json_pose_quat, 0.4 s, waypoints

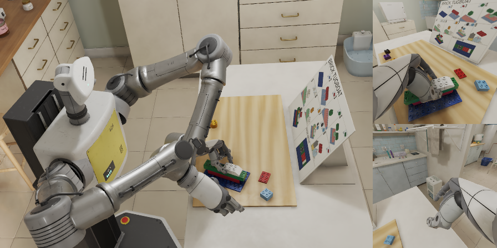R 601 -153 251, 37 43 -82, 76 -65 0, 33, tips 13 17 134, 16 85 135, 7 47 80, -11 43 71. L 513 118 73, 50 -10 -86, -20 -98 0, 18, tips 15 -26 134, 17 -73 136, 7 -48 68, -11 -46 60. Camera 791 -843 1216, -29 68 -68, 95 29 -11
{"right": {"position": [0.601, -0.153, 0.251], "rotation": [0.125, -0.867, -0.398, -0.271], "gripper": 0.033, "thumb": [0.013, 0.017, 0.134], "index": [0.016, 0.085, 0.135], "middle": [0.007, 0.047, 0.080], "ring": [-0.011, 0.043, 0.071]}, "left": {"position": [0.513, 0.118, 0.073], "rotation": [0.028, 0.959, -0.094, 0.264], "gripper": 0.018, "thumb": [0.015, -0.026, 0.134], "index": [0.017, -0.073, 0.136], "middle": [0.007, -0.048, 0.068], "ring": [-0.011, -0.046, 0.060]}}

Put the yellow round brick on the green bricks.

{"right": {"position": [0.600, -0.153, 0.251], "middle": [0.007, 0.047, 0.079]}, "left": {"position": [0.496, 0.146, 0.104], "rotation": [0.020, 0.962, -0.065, 0.265], "gripper": 0.033, "thumb": [0.013, -0.017, 0.134], "index": [0.016, -0.086, 0.136], "middle": [0.006, -0.047, 0.079], "ring": [-0.011, -0.044, 0.069]}}
